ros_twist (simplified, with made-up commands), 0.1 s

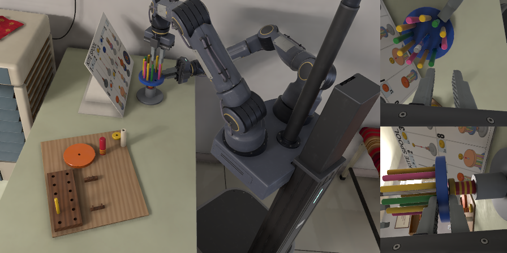R 577 109 110, 19 98 0, 0 0 -100, 14. L 541 180 238, 0 0 -100, -91 -41 0, 24. Base. Camera -441 1001 1100, 49 -54 -69, -64 -75 14

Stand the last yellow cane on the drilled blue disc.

right_twist: {linear: {x: 0.000, y: 0.000, z: 0.000}, angular: {x: 0.00, y: 0.00, z: 0.00}}
right_gripper: {position: 0.000}
left_twist: {linear: {x: -0.102, y: 0.210, z: -0.038}, angular: {x: -0.01, y: -0.02, z: 0.15}}
left_gripper: {position: 0.024}
cmd_vel: {linear: {x: 0.000, y: 0.000}, angular: {z: 0.00}}
